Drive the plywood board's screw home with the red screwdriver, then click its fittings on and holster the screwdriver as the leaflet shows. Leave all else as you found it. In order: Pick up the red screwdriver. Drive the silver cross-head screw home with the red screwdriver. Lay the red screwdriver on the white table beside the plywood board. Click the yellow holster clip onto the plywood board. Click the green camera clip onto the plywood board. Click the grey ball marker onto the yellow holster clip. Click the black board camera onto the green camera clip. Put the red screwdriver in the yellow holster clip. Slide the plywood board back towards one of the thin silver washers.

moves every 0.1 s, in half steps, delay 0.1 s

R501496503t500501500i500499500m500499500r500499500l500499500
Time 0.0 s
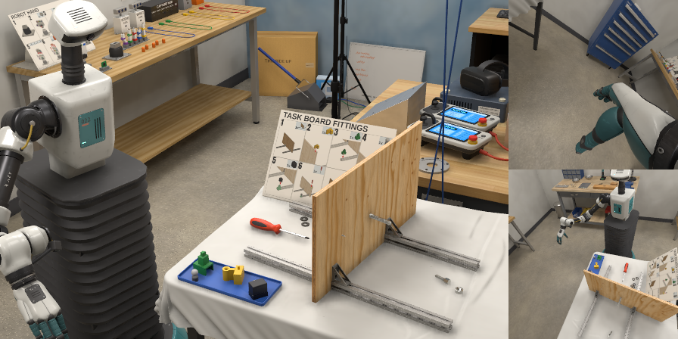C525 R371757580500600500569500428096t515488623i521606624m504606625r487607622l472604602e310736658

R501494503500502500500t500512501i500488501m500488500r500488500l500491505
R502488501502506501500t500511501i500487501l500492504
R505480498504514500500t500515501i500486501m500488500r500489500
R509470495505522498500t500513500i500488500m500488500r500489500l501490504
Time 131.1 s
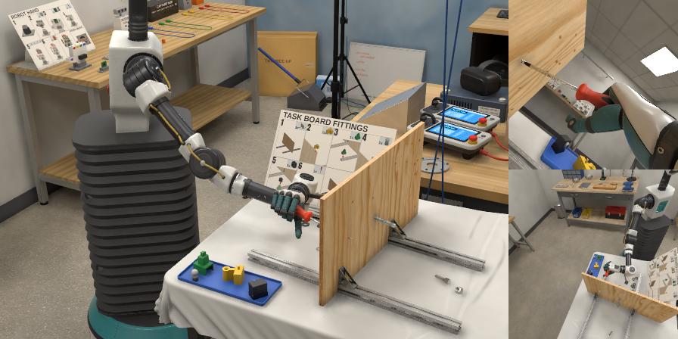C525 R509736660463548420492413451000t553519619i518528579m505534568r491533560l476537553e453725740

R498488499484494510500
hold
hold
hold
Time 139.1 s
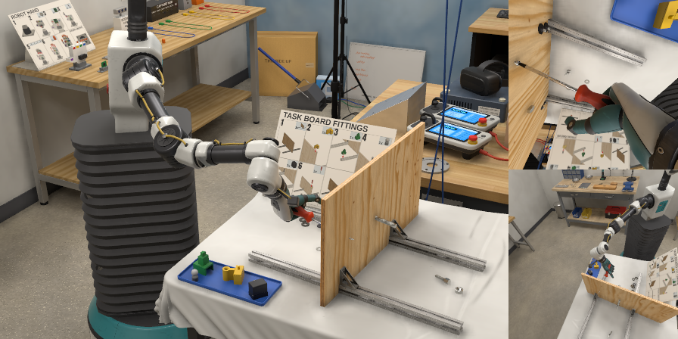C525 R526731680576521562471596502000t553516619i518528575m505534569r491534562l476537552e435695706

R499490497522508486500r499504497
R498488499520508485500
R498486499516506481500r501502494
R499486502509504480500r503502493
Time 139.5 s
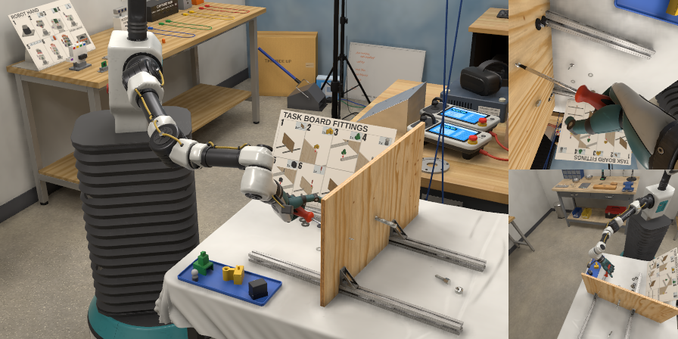C525 R527729680580507560481597514000t553516619i518528575m505534569r489535563l476537552e433694704

R497488501505502485500
R497490501
Rr499503496
Rr498503496
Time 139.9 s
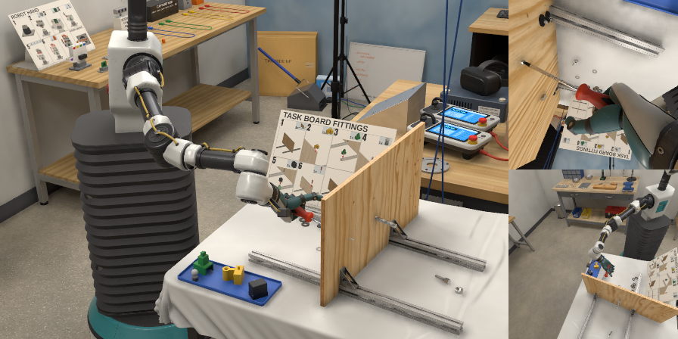C525 R527727680581499559489598517000t553516619i518528575m505534569r491534562l476537552e429692702

hold
hold
Rr500503495
Rr501503494
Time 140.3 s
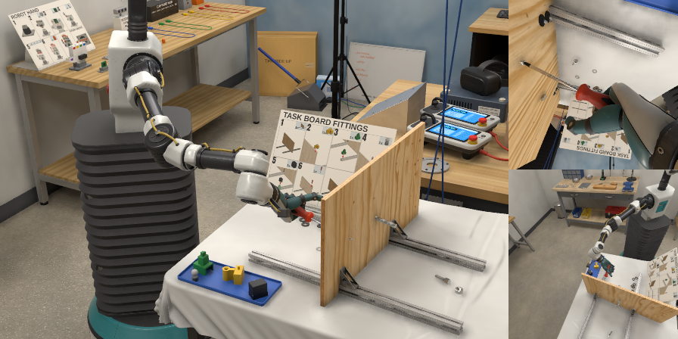C525 R527727680581499559489598517000t553516619i518528575m505534569r489535562l476537552e429692703

hold
hold
hold
hold
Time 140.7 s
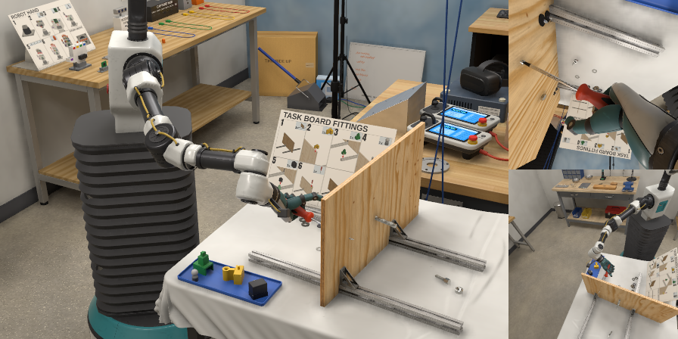C525 R527727680581499559489598517000t553516619i518528575m505534569r490534562l476537552e429692703

hold
hold
hold
R498496504497498501500
R496500503483496507500
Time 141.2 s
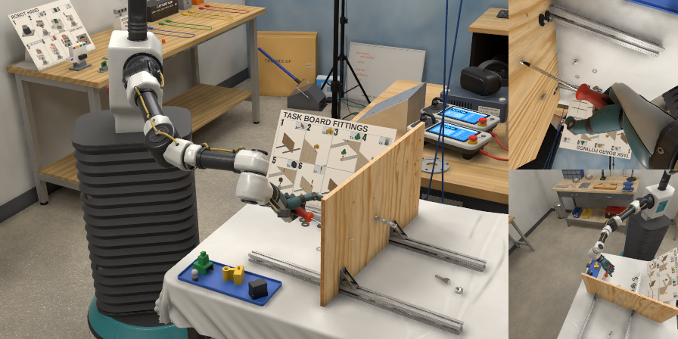C525 R527727680581499559489598517000t553516619i518528575m505534569r490534562l476537552e429692703

R496506505467490518500
R491514505450484531500
R491520505437482543500
R488522501432482550500
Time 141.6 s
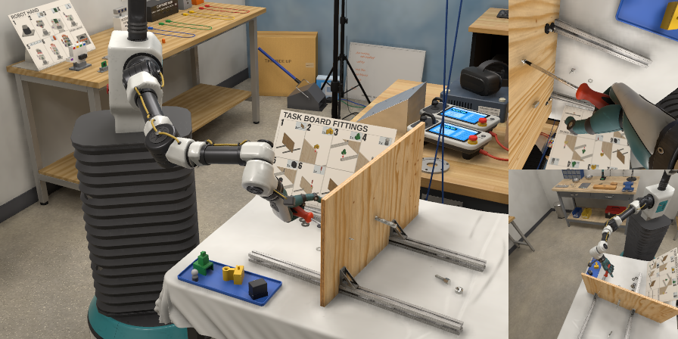C525 R526731680575523562475597494000t553516619i518528575m505534568r490534561l476537552e430693703

R488520497430484549500
R487518494433484548500
R486516491433484548500
R485514490436484547500
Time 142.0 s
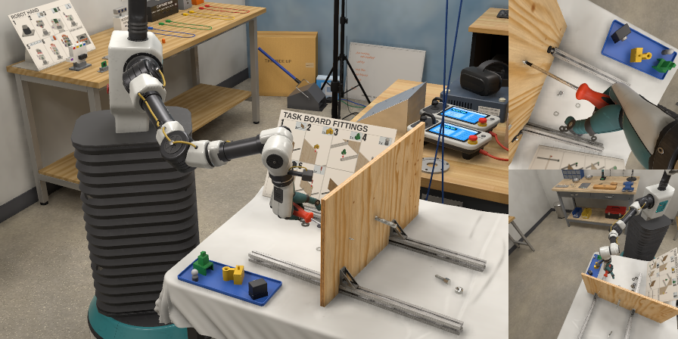C525 R523737678557564552453577457000t553516619i518528576m505534568r490534561l476537552e439700709

R484510488436484547500
R482506487436484547500
R481504484435484549500
R480502482432482550500
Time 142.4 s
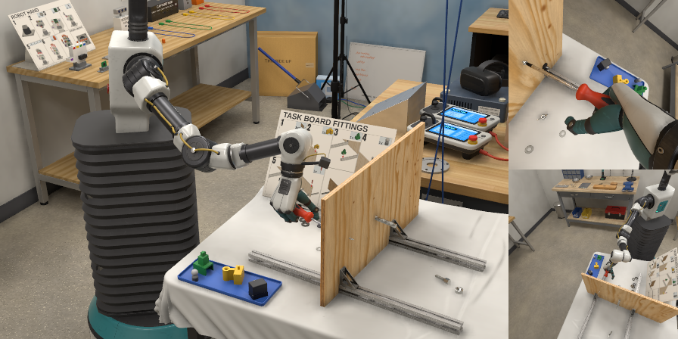C525 R519742675529593524442537428000t553516619i518528576m505534568r490534561l476537553e452709722

R479498479428482554500
R478492476422480556500
R479488474419480559500
R479482474418478561500
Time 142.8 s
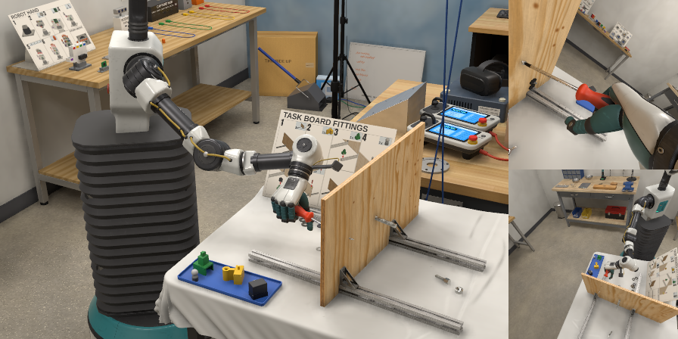C525 R514743668496598482448482417000t553516619i518528576m505534568r490534561l476537553e458716735

R481478475419478559500
R484472477419478559500
R488470479419478559500
R493470486429480551500
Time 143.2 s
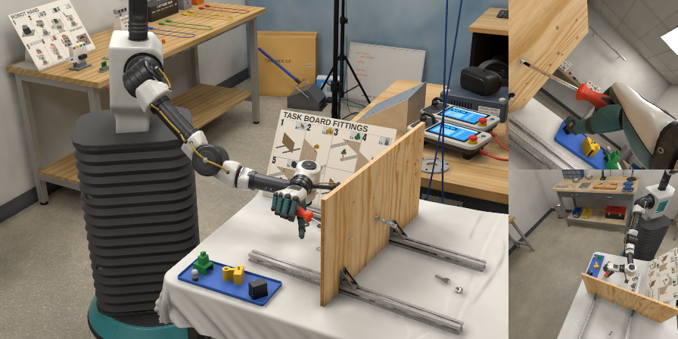C525 R509738661466562429482422440000t553516619i518528575m505534568r490534561l476537553e456722740

R495474491446484539500
R497484496470490526500
R498494499490494515500
R499500502504498511500
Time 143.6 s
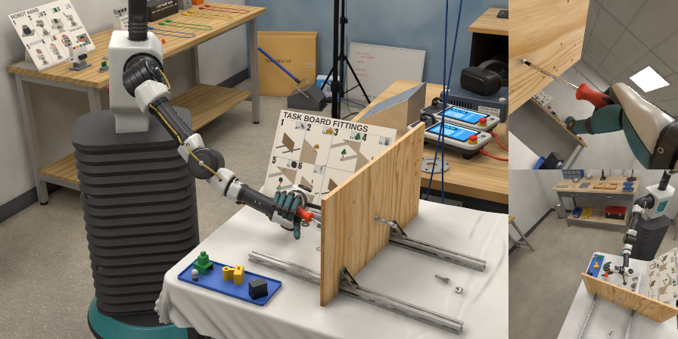C525 R509733658462528412508406467000t553516619i518528575m505534568r490534561l476537553e453725739

R499504502512500508500
R498506504518504500500r500504498
R500510504524506491500
R501512507527510486500
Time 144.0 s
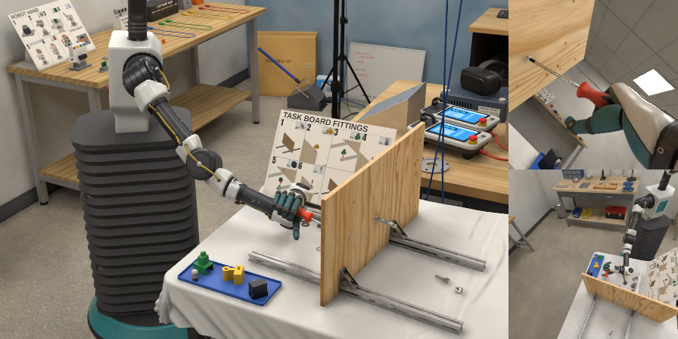C525 R509733658461531413510408463001t553516619i518529576m506534568r491534562l476537553e452725739

R501512507529510485500
R503512508529512485500r499503496
R503512508530510483500r499502495
R505510509530512483500
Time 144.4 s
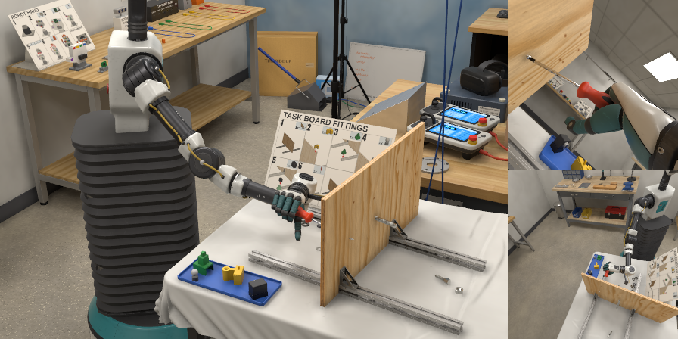C525 R509736660461550423496415447001t553516619i518529576m506535569r490535563l476537553e454724740

R503510508530512483500
R504508511530510483500
R504510511532510484500
R505508509532510484500
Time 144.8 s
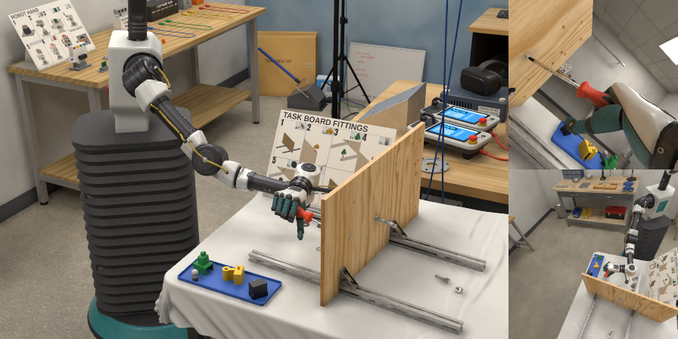C525 R509739661464565433484425436001t553516619i518529576m506535568r490534562l476537553e456723740

R504506511532512484500
R506506512529512485500
R507506512529510485500
R507506512530510483500r500504497
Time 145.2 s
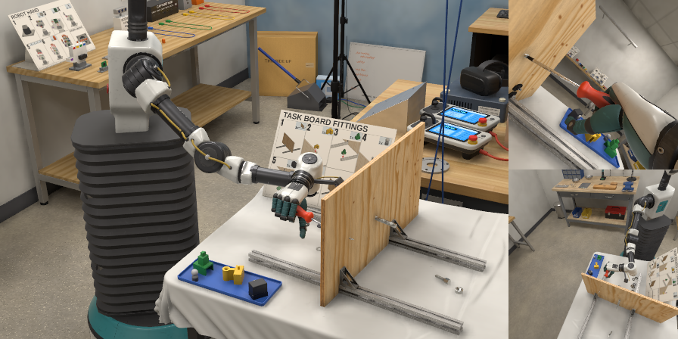C525 R510741663469579448471440426000t553516619i518528576m506534568r490534562l476537553e459720740

R508504511530510483500r501504498
R508502511529510485500
R507502512529508485500r501504498
R507500512529508485500
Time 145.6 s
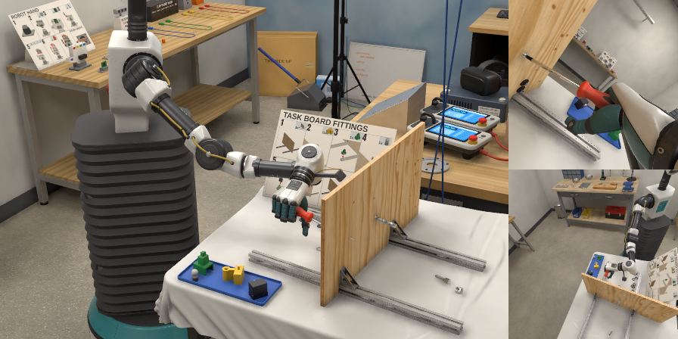C525 R512743666479591466458460419000t553516619i518528576m506534567r491534562l476537553e460717739

R508500511529510485500r500504497
R510500511529510485500
R509500513530510483500
R510498511530510483500
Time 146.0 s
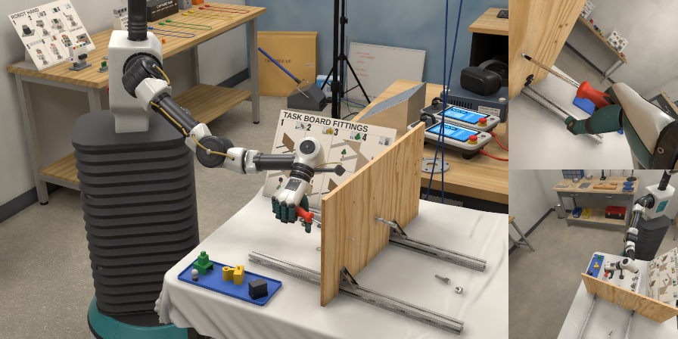C525 R513743669489598483450479416000t553516619i518528575m506534567r491534562l476537553e461714737

R510498511530510483500
R510496511527508484500
R508496511527508484500r499503496
R508496511530508483500r498503495
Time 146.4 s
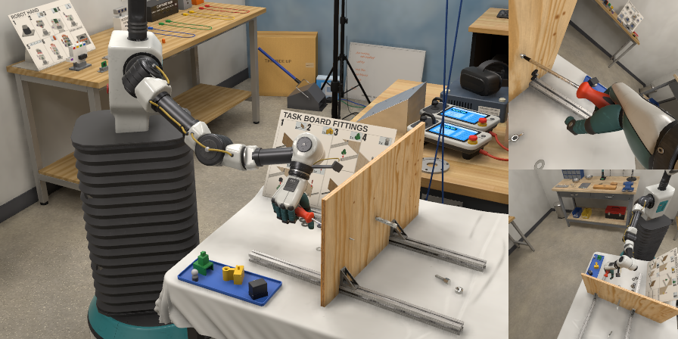C525 R515744671499600497444497417000t553516619i518528575m506534568r491535562l476537553e461711733

R510494511530510483500r498502494
R510492511530510483500r499502494
R509494513530508483500r500502494
R508492511531508481500r502503494
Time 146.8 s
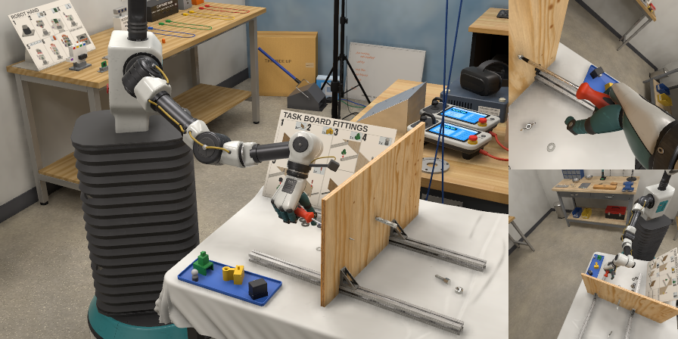C525 R517743673513598515439520423000t553516619i518528575m505534568r489534561l476537553e460708730

R508492511531508481500
R508490511531508481500
R508490511531508481500
R509490509531508481500r500504497
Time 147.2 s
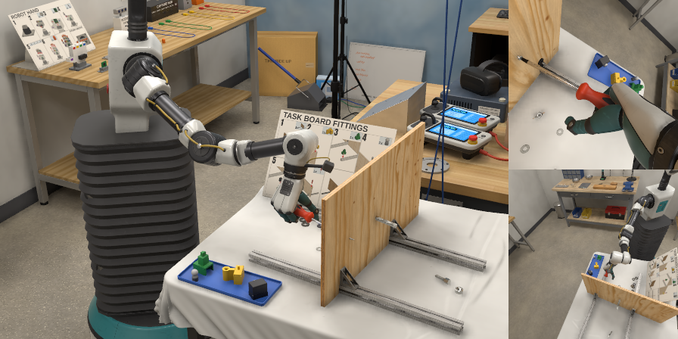C525 R519742676526592530439539431000t553516619i518528575m505534568r491534562l476537553e457706725

R509488509531508481500
R509488509531508481500r500504497
R507488508531508481500
R508488506532510480500r500502494
